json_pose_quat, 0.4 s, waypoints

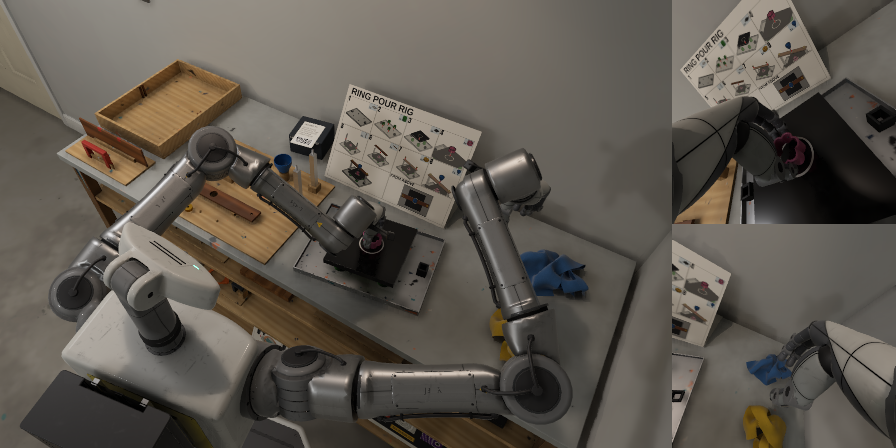R 567 -521 1202, 1 0 -100, 89 -45 0, 46, tips 14 20 134, 25 82 135, 6 82 135, -11 43 71. L 600 -210 951, 1 2 -100, -100 0 -1, 42, tips 14 -21 134, 26 -79 135, 7 -80 135, -11 -47 60. Base. Camera -209 -423 2002, 60 23 -77, 36 -93 0
{"right": {"position": [0.567, -0.521, 1.202], "rotation": [0.001, 0.853, 0.522, 0.002], "gripper": 0.046, "thumb": [0.014, 0.020, 0.134], "index": [0.025, 0.082, 0.135], "middle": [0.006, 0.082, 0.135], "ring": [-0.011, 0.043, 0.071]}, "left": {"position": [0.600, -0.210, 0.951], "rotation": [0.012, -0.706, 0.708, 0.003], "gripper": 0.042, "thumb": [0.014, -0.021, 0.134], "index": [0.026, -0.079, 0.135], "middle": [0.007, -0.080, 0.135], "ring": [-0.011, -0.047, 0.060]}, "base": [0.000, 0.000, 0.000]}

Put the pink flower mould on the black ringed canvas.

{"right": {"thumb": [0.013, 0.020, 0.134], "index": [0.025, 0.081, 0.136]}, "left": {"position": [0.599, -0.210, 0.940], "rotation": [0.015, -0.707, 0.708, 0.003], "gripper": 0.027, "thumb": [0.016, -0.052, 0.125], "index": [0.024, -0.063, 0.131], "middle": [0.006, -0.065, 0.130], "ring": [-0.011, -0.046, 0.060]}}
